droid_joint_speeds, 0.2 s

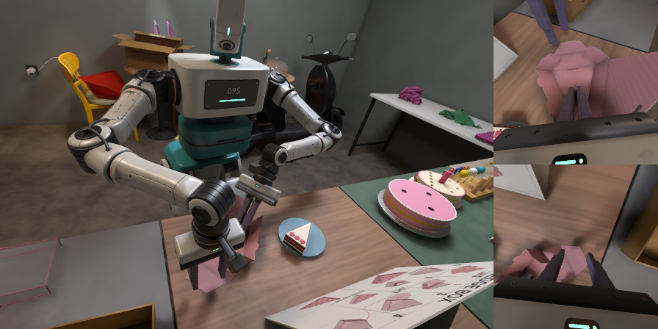R joints 79 37 -76 72 -96 96 38, 552 -253 49, -6 5 -100, -8 -100 -5, 56. L joints 67 20 -85 106 -127 58 25, 448 -110 19, 28 -55 -78, -89 -46 0, 8. Torso joints 283. Base. Camera 822 -403 581, -67 50 -55, 52 84 14

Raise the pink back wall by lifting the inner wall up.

[-0.01, 0.17, -0.04, 0.14, -0.08, -0.05, -0.71, 0.57, -0.08, -0.01, -0.04, -0.05, -0.11, -0.06, 0.01, 0.93, -0.001, 0.000, 0.000, 0.00]
